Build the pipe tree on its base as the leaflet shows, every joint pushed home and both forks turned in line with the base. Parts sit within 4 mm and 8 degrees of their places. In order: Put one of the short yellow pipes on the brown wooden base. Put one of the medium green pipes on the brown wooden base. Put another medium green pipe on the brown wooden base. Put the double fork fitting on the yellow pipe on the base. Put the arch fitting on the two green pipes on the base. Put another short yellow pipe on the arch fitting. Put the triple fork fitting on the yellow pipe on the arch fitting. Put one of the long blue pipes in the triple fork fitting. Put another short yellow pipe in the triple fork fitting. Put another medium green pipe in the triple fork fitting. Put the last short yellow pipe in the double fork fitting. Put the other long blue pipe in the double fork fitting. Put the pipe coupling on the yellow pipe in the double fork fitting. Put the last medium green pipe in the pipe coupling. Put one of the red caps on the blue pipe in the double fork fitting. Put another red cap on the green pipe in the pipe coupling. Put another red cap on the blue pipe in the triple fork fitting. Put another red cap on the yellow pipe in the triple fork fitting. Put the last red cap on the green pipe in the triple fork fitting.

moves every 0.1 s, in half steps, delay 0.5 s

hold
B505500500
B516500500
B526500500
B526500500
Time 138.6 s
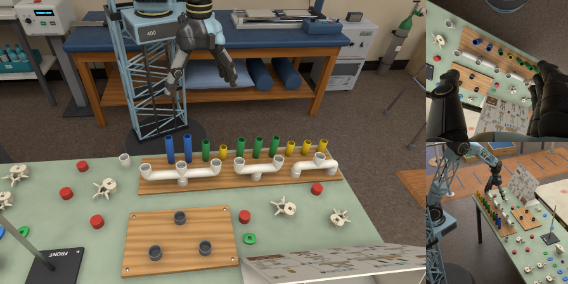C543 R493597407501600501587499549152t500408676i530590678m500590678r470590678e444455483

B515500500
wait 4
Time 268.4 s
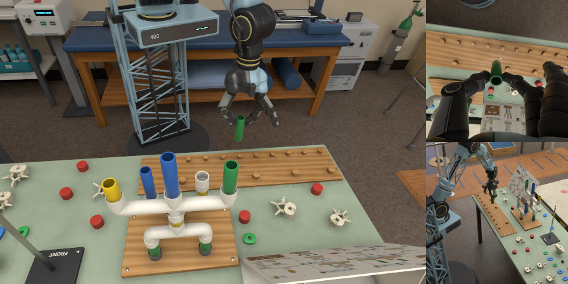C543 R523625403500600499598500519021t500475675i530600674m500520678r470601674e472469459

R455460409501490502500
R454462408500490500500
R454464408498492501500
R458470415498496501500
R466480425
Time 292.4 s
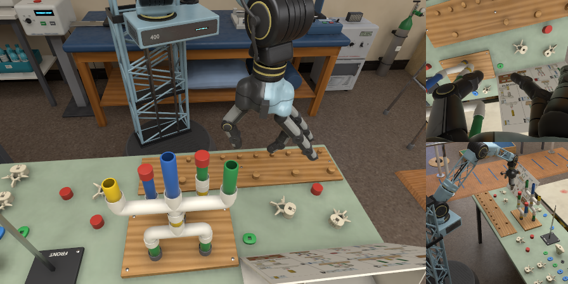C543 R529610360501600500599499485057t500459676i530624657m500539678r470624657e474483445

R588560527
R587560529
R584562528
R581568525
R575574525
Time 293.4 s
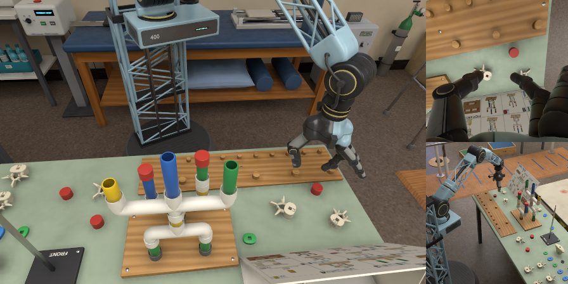C543 R576644375500600500599500485057t500459676i530625657m500539678r470625657e507509441

R500522500
hold
hold
hold
R501508497t500502500m500498500
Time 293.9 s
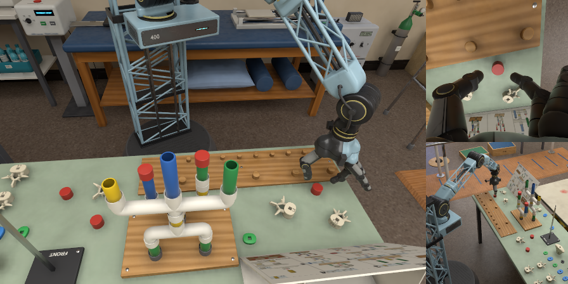C543 R589663379500600500599500485057t500459676i530625657m500539678r470625657e518526440

R503520495t500505500m500495500
R501528497
R499530498t500505500m500495500
R499524498t500505500m500495500
R500518500t500506500m500495500
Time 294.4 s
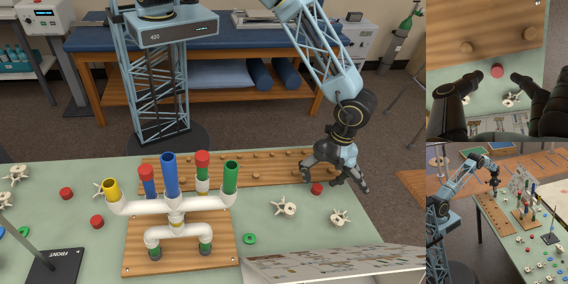C543 R589666379500600500599500485057t500459676i530625657m500539678r470625657e518528440

R500508500t500506500m500495500
R500502500t500506500m500495500
Rt500506500m500495500
Rt500505500m500495500
Rt500502500m500495500
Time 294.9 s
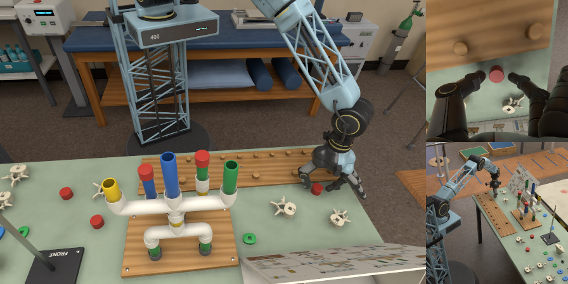C543 R590673379500600500599500485045t500464676i530625657m500533678r470625657e520533439

Rt500503498i500499501m500494498r500499501
Rt500507497i500496504m500489496r500493506
Rt500511496i500492507m500484494
R500496500i500492507r500492506
R500476500t500511497i500492507r500492506
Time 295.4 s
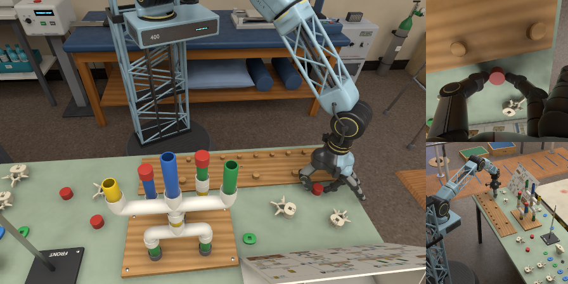C543 R590674379500600500599500485031t500472676i530625657m500527678r470625657e520534439

R498452501i500491507r500492506
R498426501i500492505r500492505
R496410499500504500500i500494504r500492505
R491400497501512502500i500496503r500492505
R487394493501520502500i500494504r500492505
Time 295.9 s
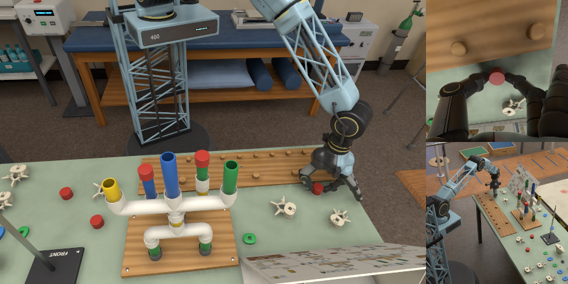C543 R590674379500600500599500485029t500473675i530618663m500525678r470617663e520534439

R483394493500526500500i500496503r500492505
R476394491500528500500i500499500r500493504
R466398486503530501500
R460402481503532501500
R454406479502534499500i500497501
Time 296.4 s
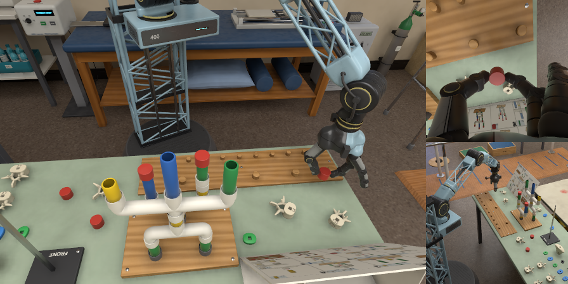C543 R588651378500600499598500479028t500473675i530608670m500525678r470605671e516519442

R444410476500536500500i500494503r500499500
R434420471501536502500
R431430467503536501500i500494503r500499500
R424440465502536499500i500495502r500498500
R419448463500538500500
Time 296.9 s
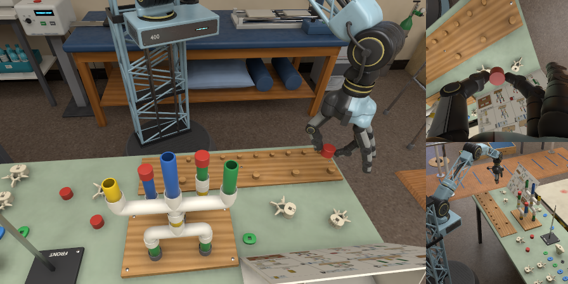C543 R580623374501600500588499452028t500473675i530606671m500525678r470597676e509502448

R416454461501538502500i500497501
R416456461501536502500
R414456460500536500500
R413454463500536500500
R412454461500536500500
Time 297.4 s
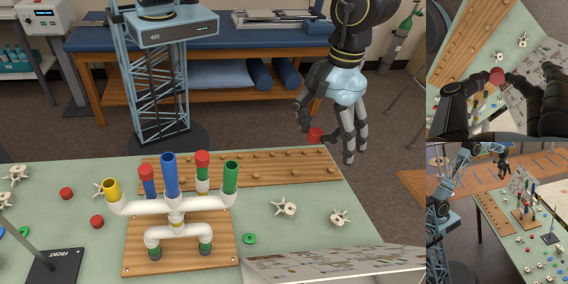C543 R561603366501600500566499425028t500473675i530597675m500525678r470595676e498489451

R414454460500536500500
R412456461501536502500
R411454459501534502500
R411454459500532500500
R410454459500530500500
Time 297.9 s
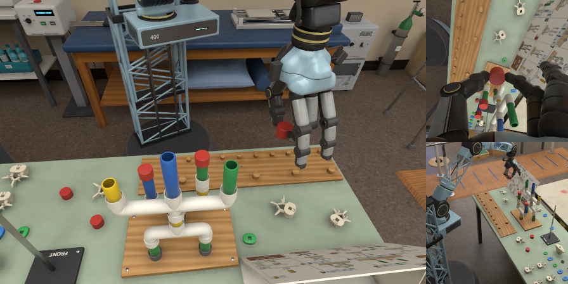C543 R538591355501600499536499407028t500473675i530595676m500525678r470594676e489482452

R410456461500528500500
R411456459500526500500
R410460459500520500500
R407466458501514502500
R414480460501508502500
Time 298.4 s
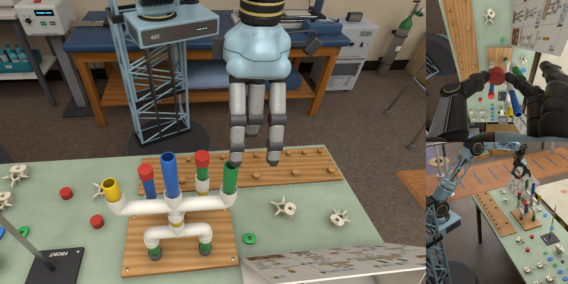C543 R514578344500600499504499400028t500473675i530595676m500525678r470594676e480479451

R426494467
R452512480
R475524489
R494520495
hold
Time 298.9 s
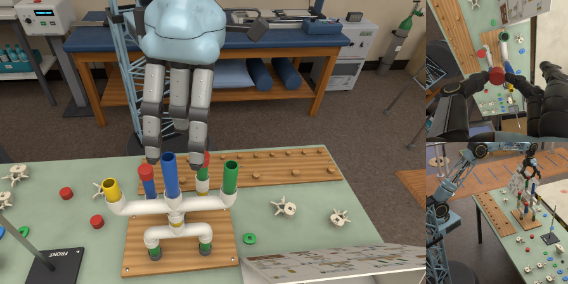C543 R489568332500600500485500401028t500473675i530595676m500525678r470594676e471480446

hold
hold
R507502489
R512506479
R512518479
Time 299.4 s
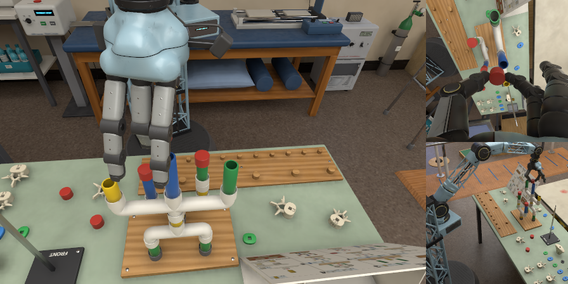C543 R481571328500600500485500401028t500473675i530595676m500525678r470594676e466483442

R509524482
R505522490
R503522497
R500520500
R501518502
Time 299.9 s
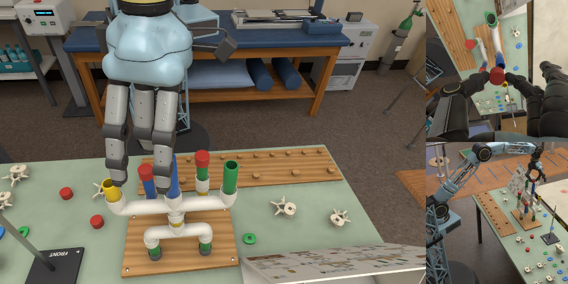C543 R482572325500600500485500401028t500473675i530595676m500525678r470594676e467485440

R500518500
R500518500
R500518500
R500516500
R500510500
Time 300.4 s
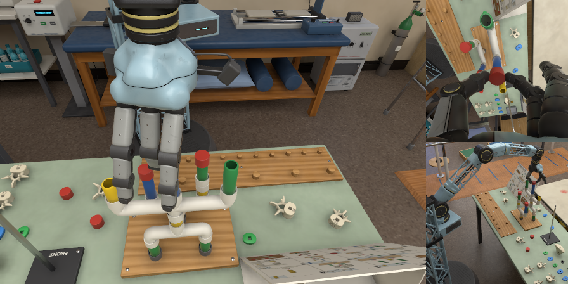C543 R483578323500600500485500401028t500473675i530595676m500525678r470594676e468489437

hold
hold
hold
R500502500t500505499m500492498
R500500500t500499500m500499500
